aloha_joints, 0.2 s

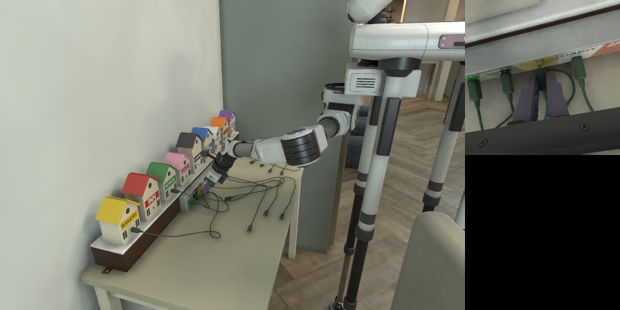R joints -80 92 110 121 -54 -51 -57, 727 145 39, 52 1 -85, 1 -100 0, 12. Torso joints 665. Base. Camera 257 1086 642, 32 -86 -40, -94 -34 -3
[-1.390, 1.608, 1.923, 2.114, -0.937, -0.890, -0.991, 0.11, 0.665, 0.000, 0.000, 0.000]

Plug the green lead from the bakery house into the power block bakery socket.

[-1.369, 1.600, 1.920, 2.086, -0.935, -0.886, -0.987, 0.00, 0.665, 0.000, 0.000, 0.000]
